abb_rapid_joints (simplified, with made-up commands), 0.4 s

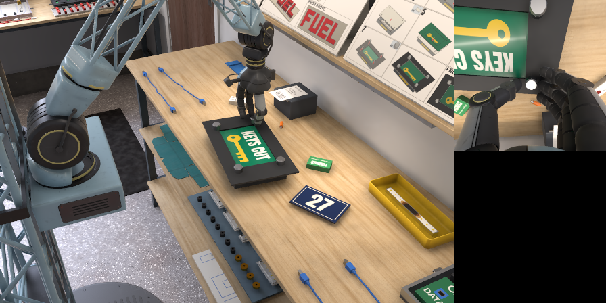R joints 2 34 26 109 -21 42 -50, 657 192 81, 0 0 -100, 8 100 0, 32, tips 0 -29 176, 30 26 178, 0 26 178, -30 26 178. Torso joints 487. Camera 98 -1019 869, 29 77 -57, 93 -37 -2
MoveAbsJ [2.5,33.7,26.0,108.6,-21.0,42.3,-50.1], v10, fine, tool0;
g_MoveTo 31.6;
Set_thumb [0.0,-28.7,176.2];
Set_index [30.3,25.9,178.1];
Set_middle [0.0,26.2,178.1];
Set_ring [-30.3,25.9,177.8];
Set_torso [487.3];

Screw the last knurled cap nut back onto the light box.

MoveAbsJ [11.0,37.0,37.8,108.2,-31.1,45.4,-86.3], v150, fine, tool0;
g_MoveTo 31.7;
Set_thumb [0.0,-28.6,176.3];
Set_index [30.3,26.1,178.1];
Set_middle [0.0,26.6,177.9];
Set_ring [-30.3,26.2,177.9];
